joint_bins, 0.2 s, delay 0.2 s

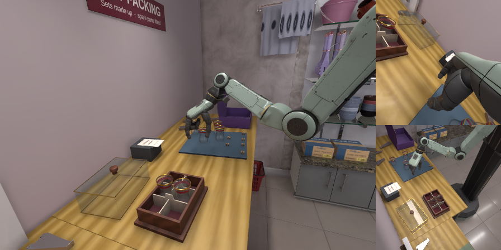R joints 22 20 97 28 -92 -44, 635 -103 126, 0 1 -100, 86 50 0, 41, tips 19 15 149, 20 98 150, 8 53 90, -13 48 80. Torso joints 743. Camera 309 581 441, 45 -83 -33, -88 -46 -6

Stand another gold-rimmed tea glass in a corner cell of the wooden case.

140 141 106 130 133 122 91 128 128 128 128 128 128 128 128 128 128 128 128 128
